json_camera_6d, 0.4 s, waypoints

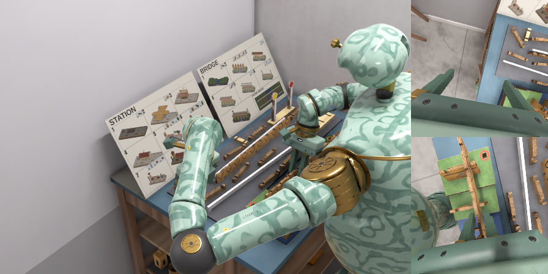R 271 98 1401, -13 90 43, -73 -38 58, 20. L -29 142 1226, -10 72 69, 66 -47 59, 110. Base. Camera 1037, -5 -81 -59
{"right": {"position": [0.271, 0.098, 1.401], "rotation": [-0.676, 0.235, -0.698, -0.726, -0.378, 0.575], "gripper": 0.020}, "left": {"position": [-0.029, 0.142, 1.226], "rotation": [-0.745, -0.515, 0.424, 0.658, -0.469, 0.589], "gripper": 0.110}, "base": [0.000, 0.000, 0.000]}

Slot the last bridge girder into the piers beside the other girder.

{"right": {"position": [0.256, 0.053, 1.395], "rotation": [-0.676, 0.235, -0.699, -0.726, -0.378, 0.575], "gripper": 0.020}, "left": {"position": [-0.029, 0.142, 1.226], "rotation": [-0.745, -0.515, 0.424, 0.658, -0.469, 0.589], "gripper": 0.110}, "base": [0.000, 0.000, 0.000]}
